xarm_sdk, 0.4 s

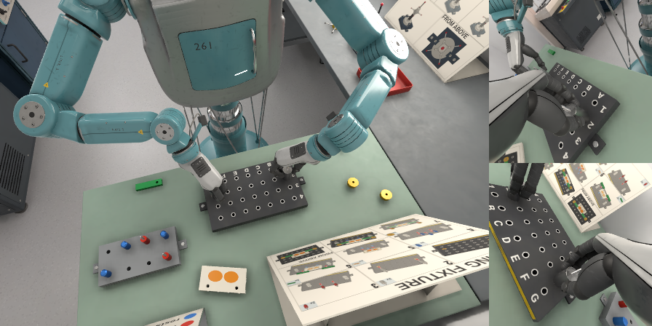R 433 -106 52, -1 0 -100, 90 43 0, 16, tips 8 32 123, 24 61 125, 7 65 125. L 435 103 53, 0 0 -100, 24 97 0, 17, tips 17 -30 124, 23 -62 126, 6 -62 125. Base. Camera 759 -77 719, -50 9 -86, 25 97 -4
right.set_servo_cartesian([432.8, -106.1, 52.1, -179.8, -0.4, 115.6])
right.set_gripper_position(142)
right.move_thumb(7.6, 31.8, 123.3)
right.move_index(24.1, 61.1, 124.7)
right.move_middle(7.2, 64.6, 125.4)
left.set_servo_cartesian([434.5, 102.6, 52.5, -179.8, 0.2, 166.4])
left.set_gripper_position(151)
left.move_thumb(16.7, -30.3, 124.2)
left.move_index(23.4, -62.4, 125.7)
left.move_middle(6.5, -62.3, 125.4)
base.move(0.0, 0.0, 0.0)

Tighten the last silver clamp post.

right.set_servo_cartesian([434.5, -108.3, 52.9, -180.1, 0.1, 83.1])
right.set_gripper_position(4)
right.move_thumb(22.1, 62.1, 110.1)
right.move_index(21.3, 48.3, 119.9)
right.move_middle(5.2, 46.6, 117.4)
left.set_servo_cartesian([434.3, 102.3, 52.6, -179.9, -0.3, 135.8])
left.set_gripper_position(10)
left.move_thumb(17.5, -62.6, 110.2)
left.move_index(21.1, -44.2, 119.0)
left.move_middle(5.1, -46.6, 118.3)
base.move(-0.1, -0.1, 0.0)
